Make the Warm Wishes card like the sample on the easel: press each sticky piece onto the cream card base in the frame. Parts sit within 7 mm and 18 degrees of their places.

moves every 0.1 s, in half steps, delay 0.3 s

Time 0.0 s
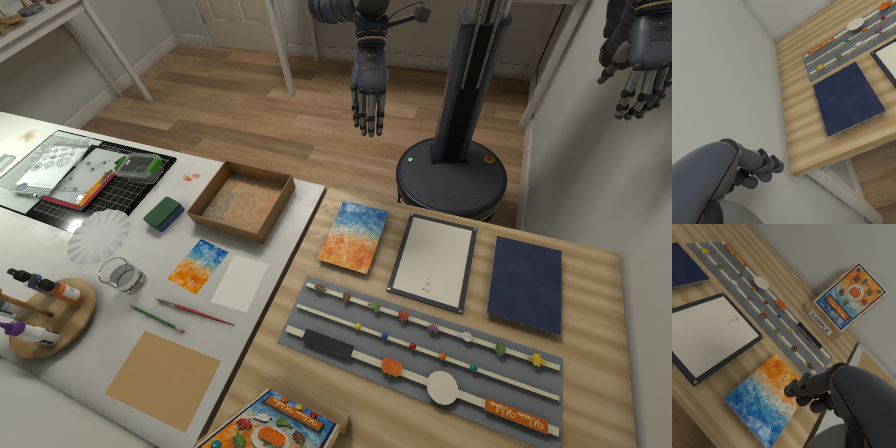C556 R509618403500600500490500400096t515488623i521606624m504606625r487607622l472604602e478594497 L629611395500600500510500600096t515512623i521394624m504394625r487393622l472396602e669624455

hold
B500500497
B501500491
B502500481
B503500471
R497500501 B504500461
L496500500 B505500453
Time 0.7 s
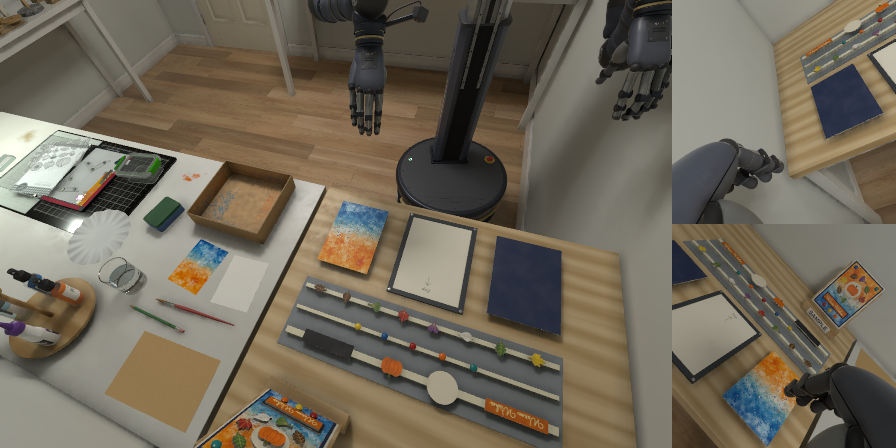C556 R507618405500600500489500401096t515488623i521606624m504606625r487607622l472604602e478594498 L627611394500600500511500599096t515512623i521394624m504394625r487393622l472396602e668624454

R497500501 B506500446
B507500440
R499500502 B508500434
B508500429
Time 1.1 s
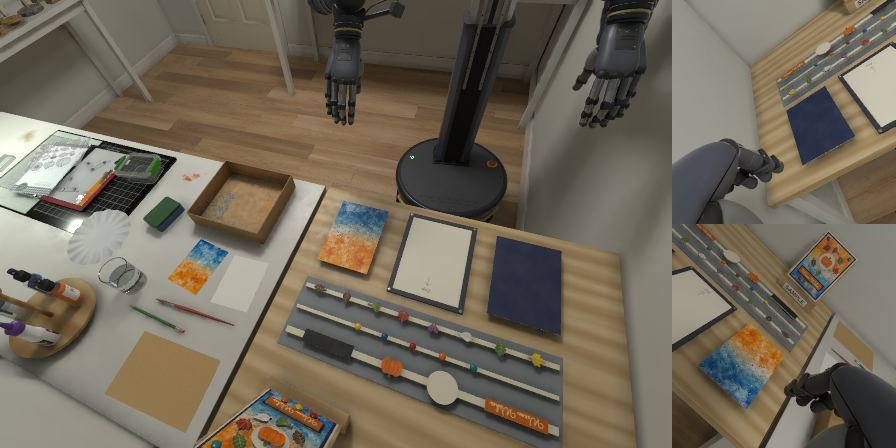C556 R493618417500600500476500403096t515488623i521606624m504606625r487607622l472604602e476594511 L611611391500600500524500597096t515512623i521394624m504394625r487393622l472396602e660624446

R499500502 B508499425
B509499422
L499498502 B509499420
B509499420
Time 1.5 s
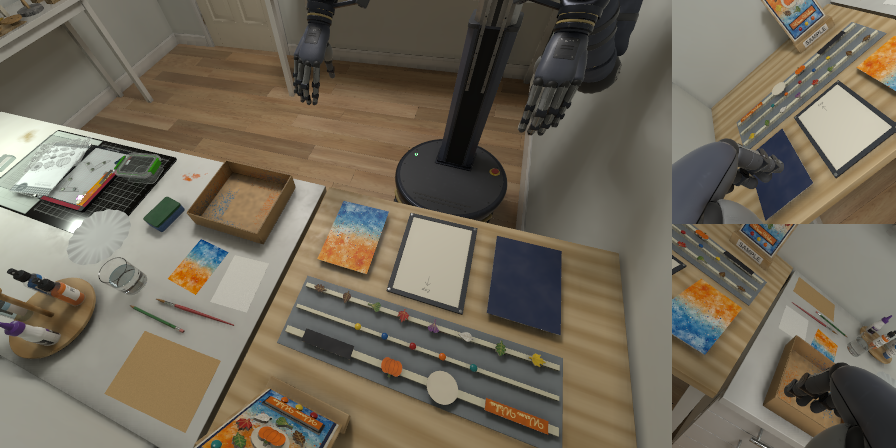C556 R476618436500600500459500409096t515488623i521606624m504606625r487607622l472604602e476594535 L587611389500600500541500591096t515512623i521394624m504394625r487393622l472396602e644624434

L500500500 B509499420
B508499422
B508499426
B508499430
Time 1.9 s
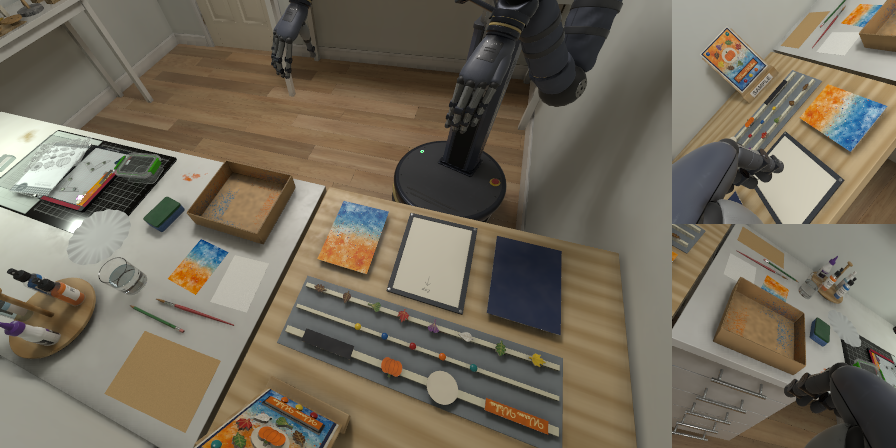C556 R456618471500600500436500423096t515488623i521606624m504606625r487607622l472604602e483594562 L551611396500600500564500577096t515512623i521394624m504394625r487393622l472396602e621624424

B507499435
B506499441
B506500448
L503500499 B505500456
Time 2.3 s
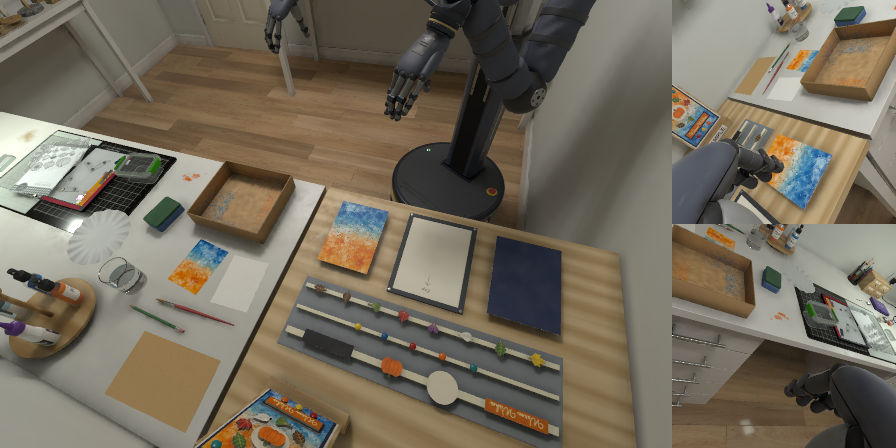C556 R448618502500600500420500439096t515488623i521606624m504606625r487607622l472604602e495594586 L524611408500600500580500560096t515512623i521394624m504394625r487393622l472396602e597624420

R501500498 B504500464
B503500473
R501498496 B502500482
L503498499 B501500491
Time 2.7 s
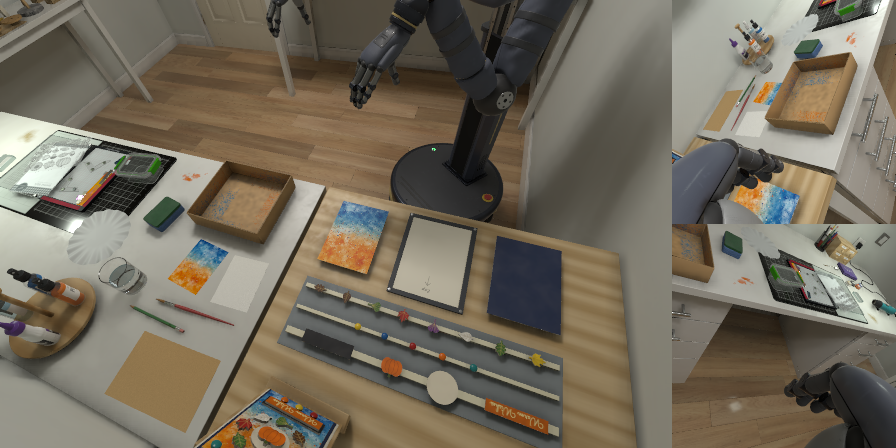C556 R447618524500600500412500452096t515488623i521606624m504606625r487607622l472604602e507594601 L507611419500600500588500548096t515512623i521394624m504394625r487393622l472396602e581624420

L503500497 B504500498
R499500497 B513500500
B524500500
R493504497 B535500501
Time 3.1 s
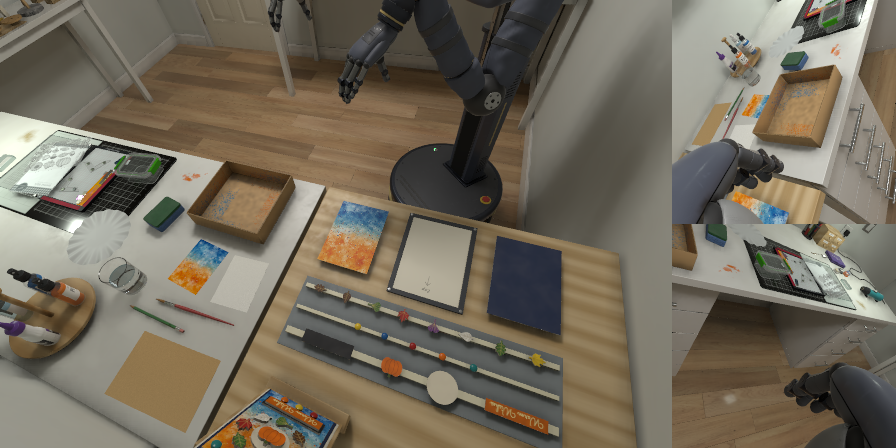C556 R447618531500600500410500456096t515488623i521606624m504606625r487607622l472604602e512594606 L503611423500600500590500543096t515512623i521394624m504394625r487393622l472396602e575624421

B545500501
B553500501
B558500500
B562500500
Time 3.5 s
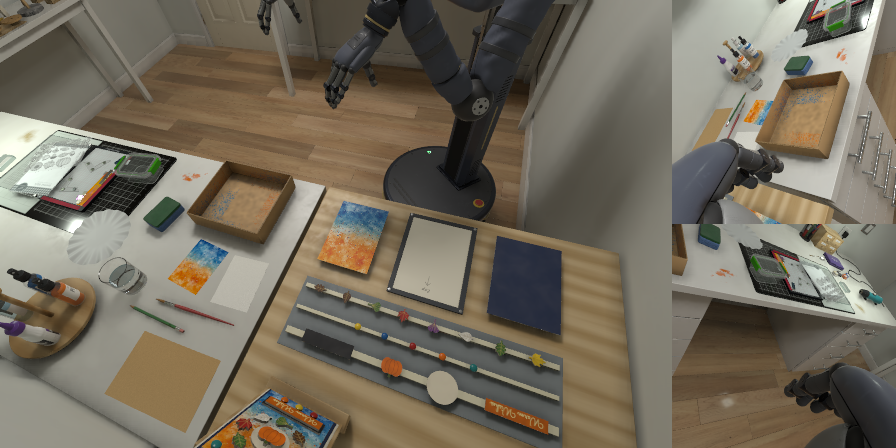C556 R437617525500600500410500456096t515488623i521606624m504606625r487607622l472604602e503594601 L492611418500600500590501543096t515512623i521394624m504394625r487393622l472396602e566624416

B565500500
B565500500
B562500499
B557500499
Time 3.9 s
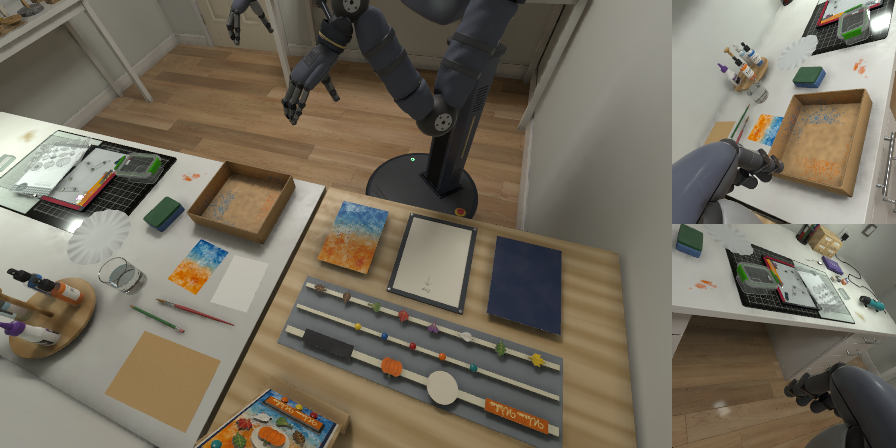C556 R413618514500600500410500456096t515488623i521606624m504606625r487607622l472604602e480594590 L468611407500600500590500543096t515512623i521394624m504394625r487393622l472396602e544624405

B551500499
B543500500
B534500500
B523500500
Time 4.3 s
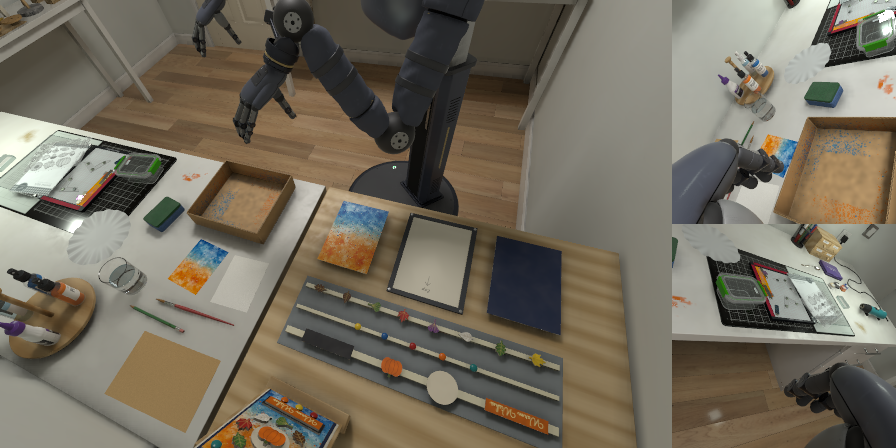C556 R388618502500600500410500457096t515488623i521606624m504606625r487607622l472604602e456594579 L444612395500600500590500543096t515512623i521394624m504394625r487393622l472396602e519624394

B512500500
B503500502
B500500509
B501500519
